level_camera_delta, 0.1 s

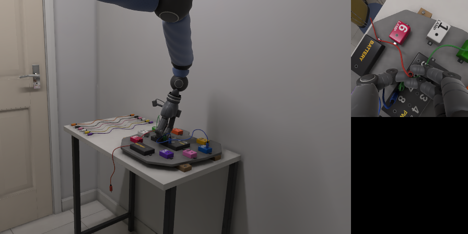R -39 463 1303, -26 97 -1, 29 8 95, 0, tips 0 -12 156, 15 11 158, -15 -1 155. Base. Camera 1335, 2 27 96, 100 -6 0

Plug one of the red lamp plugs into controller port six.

R505516497499501501500t500523485i500478487m500491494 B500500500
